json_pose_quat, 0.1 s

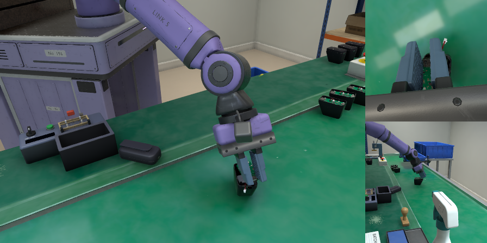R 875 -697 62, 34 -37 -86, -90 -41 -17, 13. Camera 878 -1100 413, -26 82 -51, 96 28 -5
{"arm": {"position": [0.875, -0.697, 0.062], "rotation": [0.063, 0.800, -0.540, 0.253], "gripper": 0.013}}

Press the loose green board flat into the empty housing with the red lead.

{"arm": {"position": [0.875, -0.698, 0.060], "gripper": 0.007}}
